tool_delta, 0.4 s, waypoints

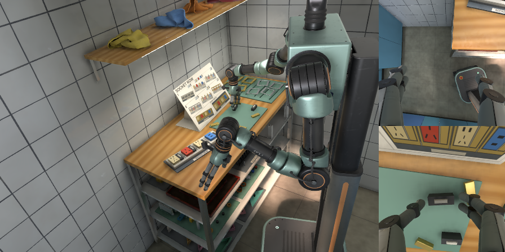R 157 969 1617, 0 100 0, 43 0 90, 65, tips 0 -42 146, 12 40 147, -12 40 147. L -21 795 809, -28 96 8, 60 11 79, 126, tips 0 75 145, 12 -74 147, -12 -74 147. Base. Camera 1011, -9 56 82, 99 15 0

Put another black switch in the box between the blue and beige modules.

R500500511500500500501t500500500i500500500m500500500 L500500500500500500500 B500500500
